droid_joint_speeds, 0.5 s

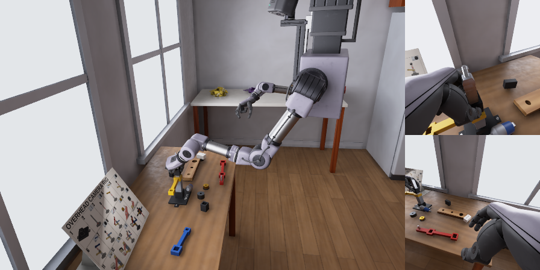R joints -5 56 116 74 -58 18, 459 -352 298, -8 46 -88, 99 17 0, 48, tips 15 16 124, 23 78 126, 5 79 125, -11 40 66, -27 38 59. L joints 23 3 78 18 -59 19, 641 235 181, 11 -44 -89, -97 -23 0, 26, tips 15 -27 124, 22 -68 125, 5 -68 125, -12 -43 56, -28 -40 51. Torso joints 654. Base. Camera -44 1338 897, 40 -83 -38, -91 -41 -5

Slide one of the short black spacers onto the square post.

[0.00, 0.00, 0.00, 0.00, 0.00, 0.00, 0.50, 0.000, 0.000, 0.000, 0.000, 0.000, 0.000, 0.000, 0.000, 0.000, 0.000, 0.000, 0.000, 0.000, 0.000, 0.000, 0.00, 0.00, -0.06, 0.01, 0.06, -0.02, 0.89, 0.000, 0.000, 0.000, 0.000, 0.000, 0.000, 0.000, 0.000, 0.000, 0.000, 0.000, 0.000, 0.000, 0.000, 0.000, 0.000, 0.000, 0.000, 0.000]
